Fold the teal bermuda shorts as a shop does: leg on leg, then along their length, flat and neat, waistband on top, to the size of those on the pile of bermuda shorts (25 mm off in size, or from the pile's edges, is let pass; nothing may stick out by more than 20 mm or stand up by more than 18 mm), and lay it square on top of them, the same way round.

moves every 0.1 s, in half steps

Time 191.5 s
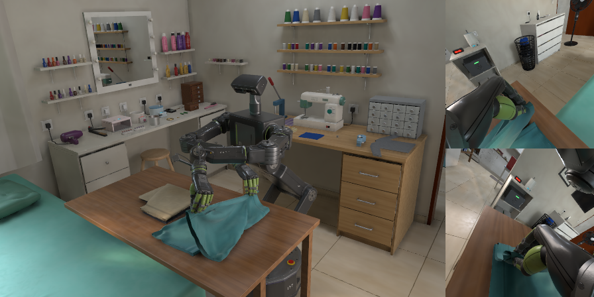C520 R530694625514596476551472418002t514530624i521546624m502548626r487548622l473549609e448653700 L464668545469590470449511585000t512462626i519449626m504449625r487453622l472451610e542632594

R491508513 L489508513
R495506510 L495506510
R497502506500498500500 L499500506
hold
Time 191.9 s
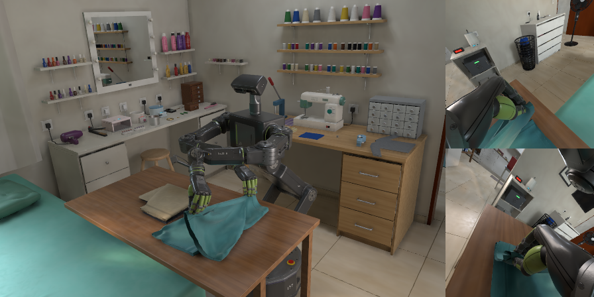C520 R528695626515596476552472419002t514530624i521546624m502548626r487548622l473549609e446654702 L462670546469590470449511585000t512462626i519449626m504449625r487453622l472451610e540633595

hold
hold
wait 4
R497500506 L498498504
R495502508 L493502507498500502500
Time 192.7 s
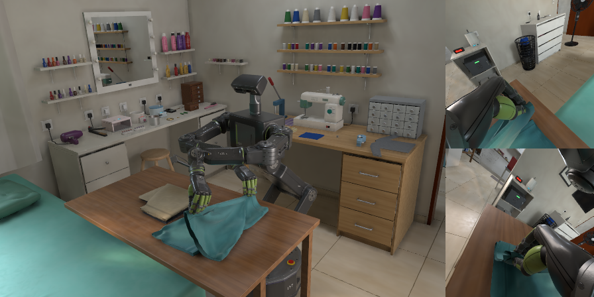C520 R528695627514596476552472419002t514530624i521546624m502548626r487548622l473549609e446654702 L462670546469590470448511585000t512462626i519449626m504449625r487453622l472451610e540633595

R493504511 L487508513
R491508513502500500500 L482512518
R486512515 L478516522
R482514516 L473520525
